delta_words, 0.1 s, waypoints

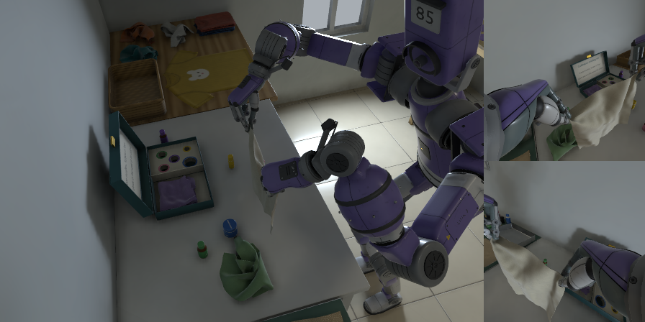R -13 662 765, 11 94 -33, -90 -4 -43, 0, tips 13 41 125, 17 51 126, 7 45 63, -10 43 56. L 45 661 550, -8 94 34, 99 5 9, 0, tips 11 -44 125, 20 -50 125, 6 -45 63, -10 -43 56. Base. Camera 971, -3 72 69, 100 5 0

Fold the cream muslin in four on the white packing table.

R left 3 down 15 away 2 tipnear 1 tipleft 2t504517493i503484493m500499501r500500500 L left 2 down 15 near 1 tipleft 3t505486495i499514494m500500500r500500500 B501500500
